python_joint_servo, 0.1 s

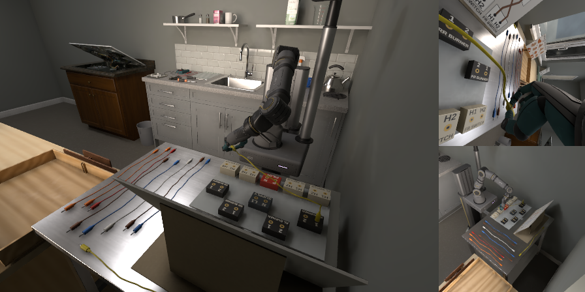R joints -35 15 -23 101 -38 81 63, 417 -30 245, -50 -30 -81, 61 -79 -8, 1, tips 15 29 90, 18 48 92, 5 38 53. Torso joints 548. Base. Camera 1023 229 621, -78 -40 -49, -47 88 1
arm.servo_j([-0.616, 0.262, -0.401, 1.763, -0.669, 1.422, 1.094])
arm.gripper.move(0.001)
arm.move_thumb(0.015, 0.029, 0.090)
arm.move_index(0.018, 0.048, 0.092)
arm.move_middle(0.005, 0.038, 0.053)
torso.move(0.548)
base.move(0.000, 0.000, 0.000)

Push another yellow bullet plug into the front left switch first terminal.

arm.servo_j([-0.604, 0.122, -0.350, 1.764, -0.508, 1.369, 0.843])
arm.gripper.move(0.000)
arm.move_thumb(0.017, 0.042, 0.083)
arm.move_index(0.018, 0.035, 0.082)
arm.move_middle(0.005, 0.037, 0.053)
